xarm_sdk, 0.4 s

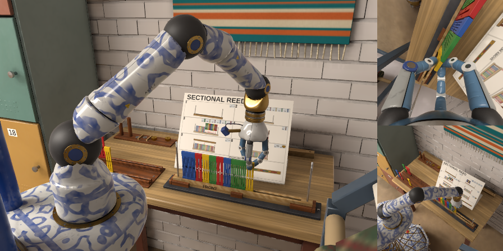R 549 -155 133, -6 0 -100, 95 31 -6, 8, tips 0 -15 147, 9 7 144, -7 8 144. Base. Camera -251 -632 664, 67 63 -39, 67 -74 -3
arm.set_servo_cartesian([548.7, -155.2, 132.8, -176.5, -1.1, 108.1])
arm.set_gripper_position(49)
arm.move_thumb(0.0, -14.7, 147.2)
arm.move_index(8.8, 7.2, 144.1)
arm.move_middle(-7.0, 7.6, 143.9)
base.move(0.0, 0.0, 0.0)

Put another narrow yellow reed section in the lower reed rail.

arm.set_servo_cartesian([548.6, -155.2, 132.2, -176.5, -1.1, 108.1])
arm.set_gripper_position(251)
arm.move_thumb(0.0, -29.2, 146.3)
arm.move_index(24.0, 14.2, 146.2)
arm.move_middle(-24.7, 14.3, 146.0)
